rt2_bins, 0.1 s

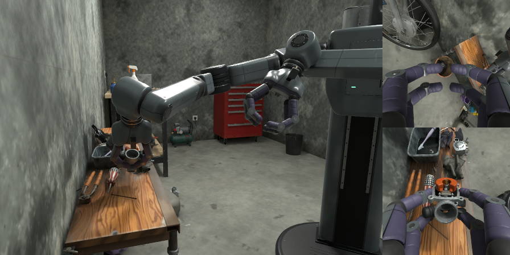R 580 -671 92, -43 -43 -80, -70 71 0, 53, tips 23 -36 176, 22 36 176, -22 12 174, -22 -16 172. L 495 -286 212, 50 -30 -81, 19 -87 45, 14, tips 22 17 156, 22 -17 156, -22 -17 156, -22 17 156. Camera 1171 -130 337, -86 -47 -18, -48 88 0

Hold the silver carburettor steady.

0 128 128 128 128 128 128 190 128 128 128 128 128 128 128 128 128 128 128 128 128 128 128 128 128 128 231 128 128 128 128 128 128 128 128 128 128 128 128
